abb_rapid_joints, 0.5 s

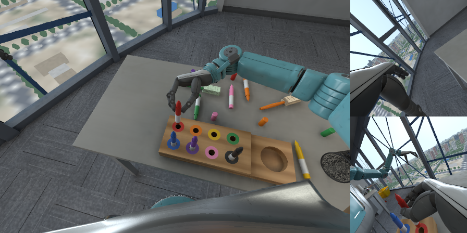R joints 67 38 -74 80 144 -71 -17, 411 -68 147, -84 46 -31, 48 88 0, 11, tips 15 34 124, 21 61 125, 4 60 125. L joints 41 57 -4 104 60 -78 6, 560 410 220, 14 -3 -99, -98 17 -14, 96, tips 15 12 123, 21 -106 124, 4 -106 125. Torso joints 238. Base. Head -10 59. Camera 163 -12 526, 50 -9 -86, -17 -98 0
T_ROB_R: MoveAbsJ [67.5,38.4,-74.3,80.0,144.2,-71.0,-17.1], vmax, fine, tool0;
T_ROB_R: g_MoveTo 11.5;
T_ROB_R: Set_thumb [15.2,34.1,123.6];
T_ROB_R: Set_index [21.2,60.8,125.3];
T_ROB_R: Set_middle [3.8,60.5,125.0];
T_ROB_L: MoveAbsJ [41.1,56.8,-4.5,103.7,60.2,-78.2,5.8], vmax, fine, tool0;
T_ROB_L: g_MoveTo 96.0;
T_ROB_L: Set_thumb [15.2,12.0,123.1];
T_ROB_L: Set_index [21.2,-105.7,124.2];
T_ROB_L: Set_middle [4.1,-106.2,125.3];
Set_torso [238.4];
Set_base [0.0,0.0,0.0];
Set_head [-9.9,59.5];

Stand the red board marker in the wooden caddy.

T_ROB_R: MoveAbsJ [66.4,37.8,-74.4,78.5,144.0,-71.6,-17.9], vmax, fine, tool0;
T_ROB_R: g_MoveTo 0.0;
T_ROB_R: Set_thumb [16.7,44.2,120.6];
T_ROB_R: Set_index [20.5,53.8,123.0];
T_ROB_R: Set_middle [3.9,57.5,123.9];
Set_base [-0.1,-0.2,0.0];
Set_head [-10.3,59.6];
